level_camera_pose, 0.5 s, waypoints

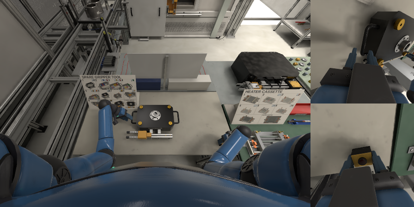R 500 876 216, 0 100 0, 100 0 0, 56. L -200 816 376, 50 87 0, 87 -50 0, 35. Base. Head 0 58. Camera 906, 0 85 53, 100 0 0
R625719304500600500600500500056 L450704344550587500587450500035 B500500500 E500500

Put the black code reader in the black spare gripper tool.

R623713304500600500600500500042
